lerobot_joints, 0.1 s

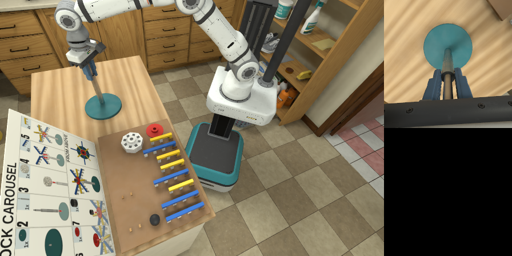R joints 61 39 67 0 74 28, 371 -568 1063, 0 0 -100, 100 1 0, 21. Torso joints 494. Base. Camera 892 -51 1605, -60 -10 -80, -28 96 9
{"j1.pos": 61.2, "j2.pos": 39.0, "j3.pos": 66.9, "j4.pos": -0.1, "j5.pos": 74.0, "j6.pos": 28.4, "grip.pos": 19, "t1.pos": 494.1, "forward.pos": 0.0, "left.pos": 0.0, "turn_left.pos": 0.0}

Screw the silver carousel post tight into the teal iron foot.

{"j1.pos": 61.2, "j2.pos": 39.1, "j3.pos": 66.8, "j4.pos": -0.1, "j5.pos": 74.1, "j6.pos": 58.6, "grip.pos": 0, "t1.pos": 494.1, "forward.pos": 0.3, "left.pos": 0.0, "turn_left.pos": 0.0}
